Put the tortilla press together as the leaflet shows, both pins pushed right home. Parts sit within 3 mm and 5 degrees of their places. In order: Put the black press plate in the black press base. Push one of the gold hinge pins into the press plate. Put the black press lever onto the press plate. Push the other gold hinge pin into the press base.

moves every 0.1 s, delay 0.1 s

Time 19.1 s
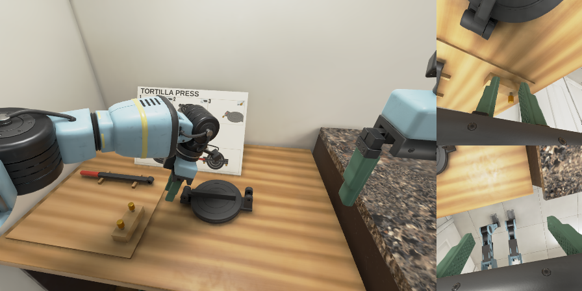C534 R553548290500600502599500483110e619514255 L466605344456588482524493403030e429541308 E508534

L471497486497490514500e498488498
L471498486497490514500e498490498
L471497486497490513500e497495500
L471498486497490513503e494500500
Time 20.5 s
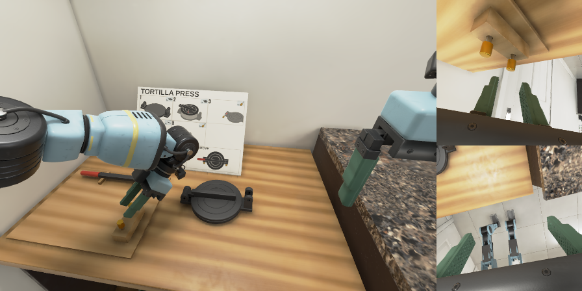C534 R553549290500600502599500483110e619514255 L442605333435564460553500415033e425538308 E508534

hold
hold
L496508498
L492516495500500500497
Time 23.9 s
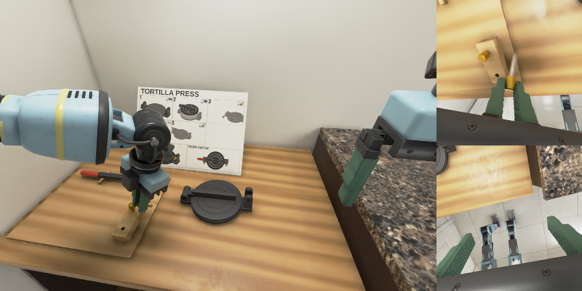C534 R553549290500600502599500483110e619514255 L452604334474596494578518440015e403527300 E508534

L513503505514493491500
L513503506514493491500e491499495
L513502506515493491500e493496495
L513502505515492491500e493499496
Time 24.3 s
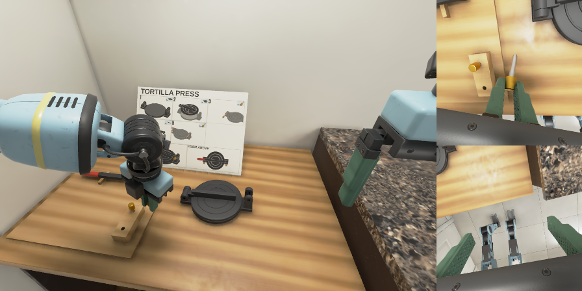C534 R553548290500600502599500483110e619514255 L458605336487598513586518453015e398527297 E508534

L513501505514492491500
L513502505514493491500
L512501506515493491500
L512501505515493491500
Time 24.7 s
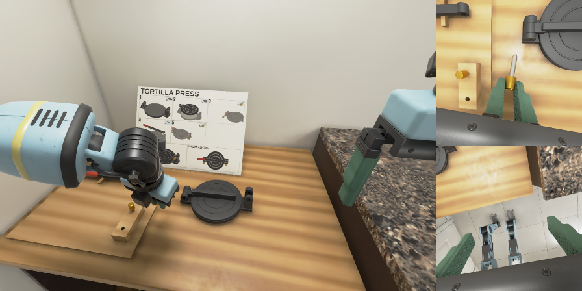C534 R553548290500600502599500483110e619514255 L464606338498594533593514466015e396527296 E508534

L512501505514493491500
L512501505514493491500
L511503505514493491500
L509509504511495493500e504513505
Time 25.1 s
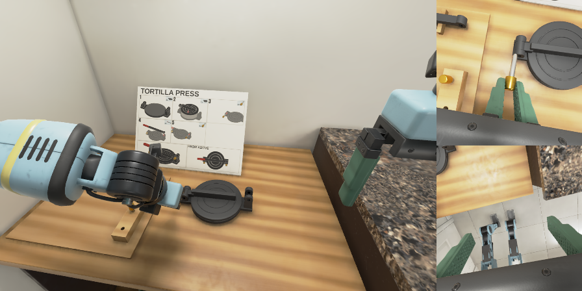C534 R553548290500600502599500483110e619514255 L469606340506585552597507479015e395531297 E508534

Re500500500 L507516503508496495500e506514506
L504524502505498497500e506518506
L501529501503499498500e504520505
L500529500
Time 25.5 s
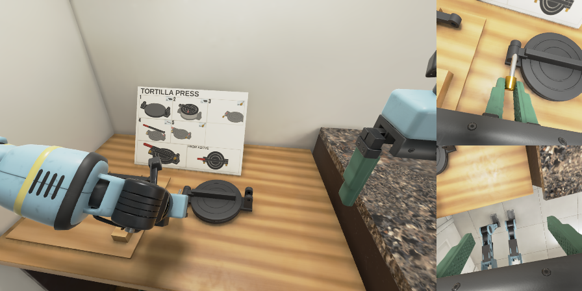C534 R553548290500600502599500483110e619514255 L472613341509577563599500485015e397537299 E508534

L500526500
L500515500
L500505500
hold
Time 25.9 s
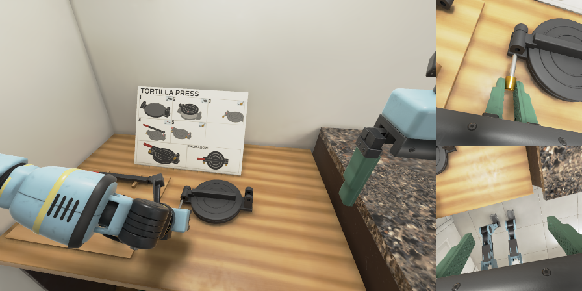C534 R553548290500600502599500483110e619513255 L472623341510576564599500485015e399544300 E508534

hold
L500500501
L501501503
L502501504500501500500
L501500505
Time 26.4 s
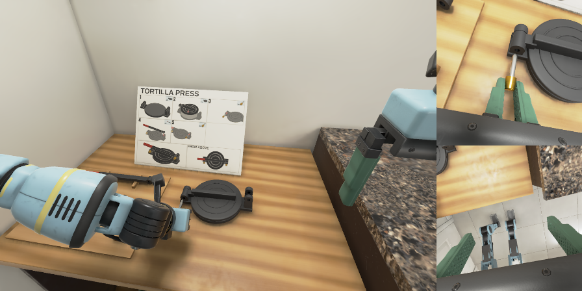C534 R553548290500600502599500483110e619514255 L472623342510577564599500485015e399545301 E508534

L501500505
L501500506
L501500505
L501499505
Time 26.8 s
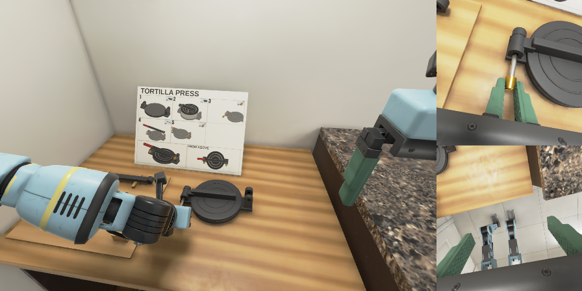C534 R553548290500600502599500483110e619514255 L473623344510577563599500484015e399545301 E508534

L501500506e505496502
L501500506e505495502
L501500505e503500501
L500500505
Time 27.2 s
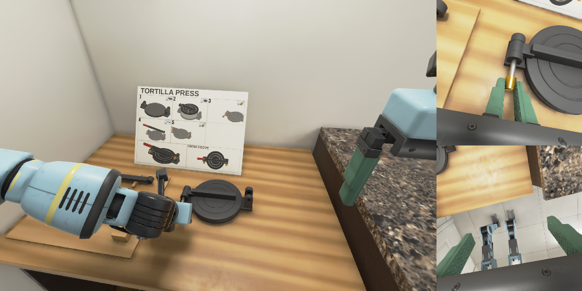C534 R553548290500600502599500483110e619513255 L473623347510576564599500484015e401543301 E508534

L500500505
L500500505
L501500505
L501500505
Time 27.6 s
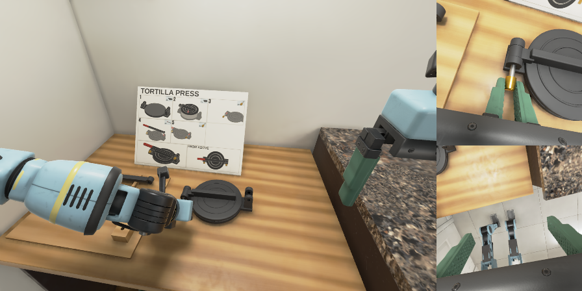C534 R553548290500600502599500483110e619514255 L474623349510577564599500484015e401544301 E508534

L501500505
L501500505
L501500505
L501500505
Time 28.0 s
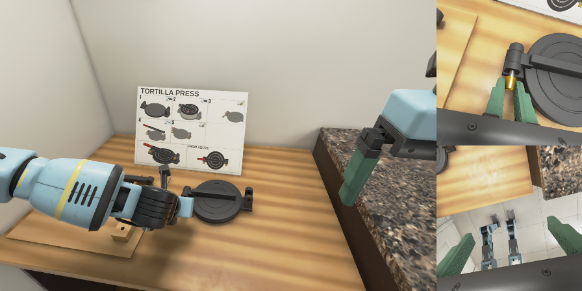C534 R553548290500600502599500483110e619514255 L474623351510576564599500484015e402544302 E508534

L501500506
L501500506
L501500504
hold
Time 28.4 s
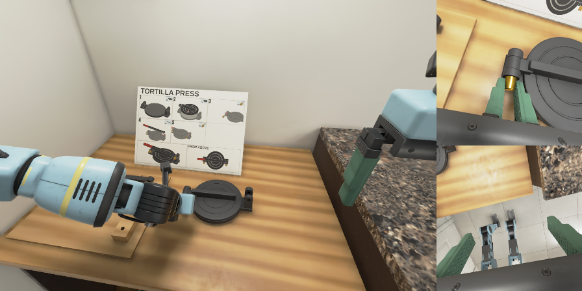C534 R553548290500600502599500483110e619514255 L474623353510577563599500484015e402544302 E508534

hold
L500500501
hold
hold
hold
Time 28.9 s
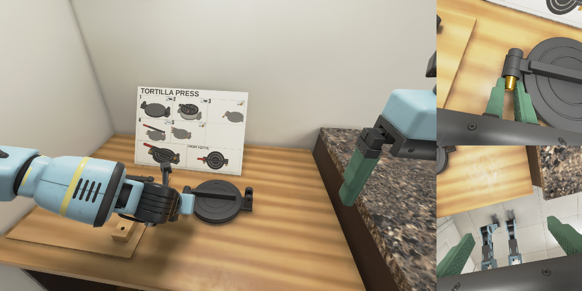C534 R553548290500600502599500483110e619514255 L474623353510576564599500484015e402544302 E508534

L500500500
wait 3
L500500500500500500510
L500500500500500500507
hold
hold
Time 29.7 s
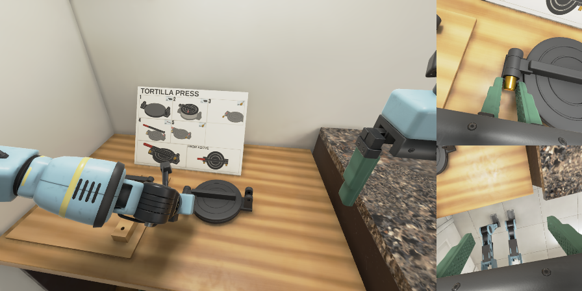C534 R553548290500600502599500483110e619514255 L474623353510576564599500484022e402544302 E508534

hold
L500494498
L499483494
L499471496
L500462503500501500503e495475495
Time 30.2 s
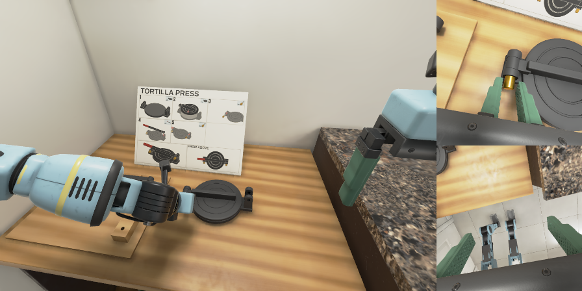C534 R553548290500600502599500483110e619514255 L474620352510576564599500484022e401543301 E508534

L497463509499504502500
L491472511497507503500
L484485512496511504500
L479494512495515506504
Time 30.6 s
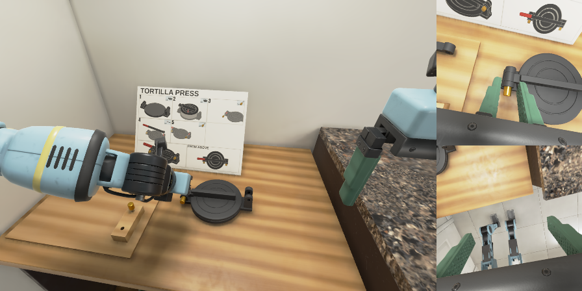C534 R553548290500600502599500483110e619513255 L472605355512578562598502479025e397533298 E508534

L478499511495516507500e487490490
L478500510495517507500
L477500510495517507500e488499492
L476500510494516507504e487506493
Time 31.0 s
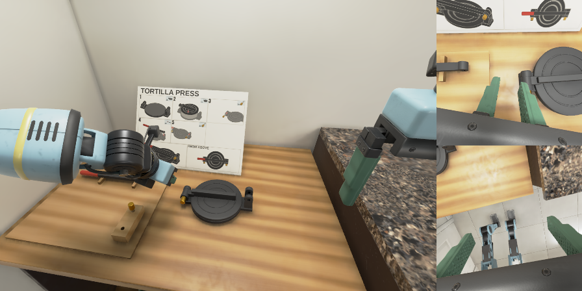C534 R553548290500600502599500483110e619513255 L463604360517583553590509457029e391529294 E508534

L476500510494517507500e489507494
L476499510495517506503
L477500509495517507500
L476498510495517507500
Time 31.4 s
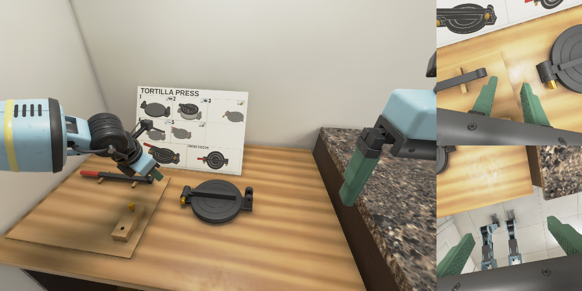C534 R553548290500600502599500483110e619513255 L453603364520589541575513435036e387531291 E508534

L476500510495517507500
L476500510495517507504
L477499510495517507500
L476499510495517507503
